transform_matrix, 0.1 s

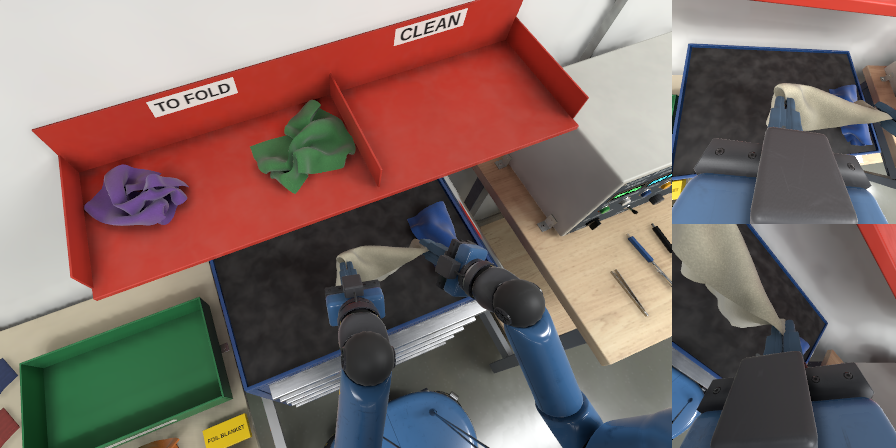R 475 -117 232, 80 20 -56, 57 -52 63, 6. L 480 56 254, 79 -18 -59, -21 -98 1, 2. Base. Camera 238 157 991, 42 -14 -90, -37 -93 -2
right matrix: 0.168 0.573 0.802 0.475 0.827 -0.525 0.201 -0.117 0.536 0.630 -0.562 0.232; gripper: 0.006
left matrix: 0.573 -0.214 0.791 0.480 -0.119 -0.977 -0.178 0.056 0.811 0.008 -0.585 0.254; gripper: 0.002
base: 0.000 0.000 0.000

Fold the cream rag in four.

right gripper: 0.005
left gripper: 0.003
